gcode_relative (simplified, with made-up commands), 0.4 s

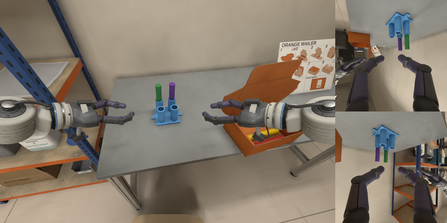R 409 -138 1003, 59 66 -47, -74 67 0, 32, tips 0 -24 146, 0 24 147. L 409 130 1004, 59 -65 -47, 74 67 0, 31, tips 0 24 146, 0 -24 147. Base. Head 0 45. Camera 109 -1 1299, 71 0 -71, 0 -100 0

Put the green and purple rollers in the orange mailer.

T1 G91 G1 X58.3 Y28.8 Z-35.2 A5.5 B-6.0 C-5.7 S45.7
T1 M100 (thumb) 0.0 -7.0 0.0
T1 M100 (index) 0.0 7.1 -0.1
T2 G91 G1 X62.3 Y-12.8 Z-35.9 A-6.4 B-4.7 C-3.6 S45.8
T2 M100 (thumb) 0.0 7.0 0.0
T2 M100 (index) 0.0 -7.7 0.7
M100 (base) 0.0 -0.4 0.0
